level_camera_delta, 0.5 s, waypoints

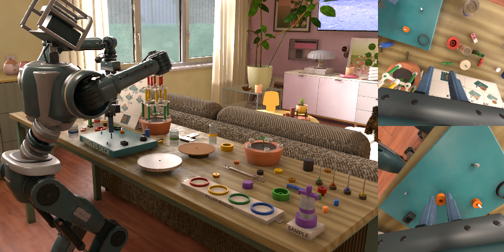R -354 476 1693, 0 100 0, -19 0 98, 20. L -393 311 1935, -1 100 0, -72 -1 70, 32. Base. Camera 562, 0 26 96, 100 0 0

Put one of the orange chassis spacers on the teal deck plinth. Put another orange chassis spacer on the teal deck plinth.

R500512500500500500490 L500500500 B500500500
